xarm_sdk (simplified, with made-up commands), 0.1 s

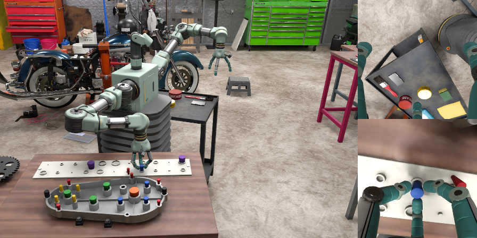R 242 -425 1034, 0 0 -100, -100 -4 0, 23, tips 0 -19 147, 17 10 147, -18 10 147. L 414 435 1300, 0 0 -100, 0 -100 0, 142, tips 0 82 147, 71 -41 147, -71 -41 147. Base. Camera 840 -1623 1909, -29 86 -42, 94 33 1
right.set_servo_cartesian([242.1, -424.9, 1033.5, 179.9, 0.0, -87.8])
right.set_gripper_position(140)
right.move_thumb(0.0, -18.9, 146.5)
right.move_index(16.8, 9.6, 147.0)
right.move_middle(-18.1, 10.3, 146.6)
left.set_servo_cartesian([414.1, 435.0, 1299.6, 180.0, 0.1, 0.0])
left.set_gripper_position(850)
left.move_thumb(0.0, 82.0, 146.6)
left.move_index(71.1, -41.0, 146.5)
left.move_middle(-71.1, -41.0, 146.5)
base.move(0.0, 0.0, 0.0)

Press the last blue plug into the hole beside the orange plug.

right.set_servo_cartesian([242.2, -425.1, 1034.4, 179.9, 0.0, -87.8])
right.set_gripper_position(86)
right.move_thumb(0.0, -13.9, 146.5)
right.move_index(11.8, 6.6, 147.0)
right.move_middle(-14.1, 8.3, 146.6)
left.set_servo_cartesian([414.1, 435.0, 1299.5, 180.0, 0.1, 0.0])
base.move(-0.2, 0.1, 0.0)
